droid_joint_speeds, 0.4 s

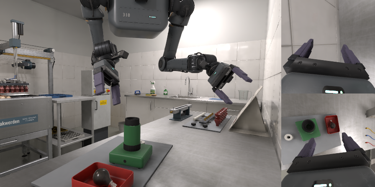R joints -29 -6 -14 125 24 -61 104, 376 -158 231, 56 8 -83, 72 -55 43, 88. L joints -31 -6 9 123 -2 -37 99, 415 302 254, 81 11 -58, -54 -26 -80, 94. Torso joints 740. Base. Camera 957 -158 282, -98 18 -7, 18 98 1

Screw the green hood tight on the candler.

[-0.39, 0.26, 0.40, 0.05, -0.98, 1.00, 0.48, 0.00, 0.00, 0.00, 0.01, 0.00, -0.01, 0.00, 0.01, 0.00, 0.000, 0.000, 0.000, 0.000]
